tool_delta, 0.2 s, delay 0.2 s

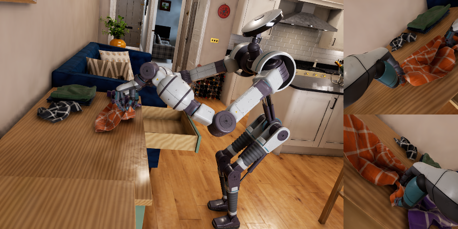R -198 586 1568, -1 100 -1, -94 -1 -33, 48, tips 21 24 153, 30 92 154, 6 92 155. L -181 478 1277, 1 100 0, 100 -1 -10, 0, tips 21 -46 153, 30 -63 155, 4 -59 153. Base. Camera 1436, 5 35 93, 99 -15 0

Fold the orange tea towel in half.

R500501506500500500501t500500500i500500500m500499500 L500500500500500500500t506462483i499527486m504511494 B500500500
